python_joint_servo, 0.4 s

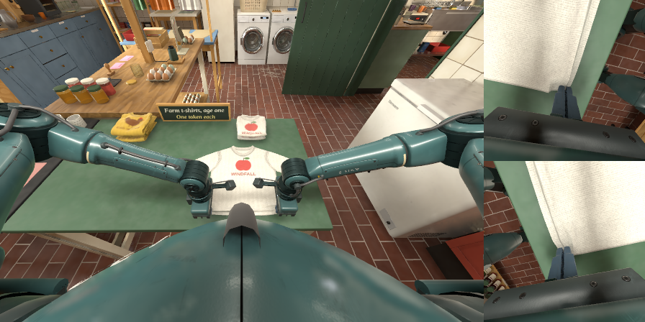R joints 84 36 -119 117 -111 64 -2, 337 -128 17, -1 1 -100, 100 -1 -1, 2. L joints 85 32 -121 118 69 -63 3, 332 114 17, 1 0 -100, -100 -1 -1, 2. Torso joints 445. Base. Head 0 50. Camera 106 0 549, 64 0 -77, 0 -100 0
right.servo_j([1.461, 0.626, -2.073, 2.048, -1.932, 1.109, -0.034])
right.gripper.move(0.002)
left.servo_j([1.487, 0.558, -2.107, 2.052, 1.201, -1.103, 0.044])
left.gripper.move(0.002)
torso.move(0.445)
base.move(0.000, 0.000, 0.000)
head.move(-0.001, 0.872)

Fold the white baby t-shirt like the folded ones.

right.servo_j([1.567, 0.711, -1.998, 2.142, -1.810, 1.158, -0.088])
left.servo_j([1.593, 0.644, -2.028, 2.138, 1.330, -1.141, -0.020])
left.gripper.move(0.000)
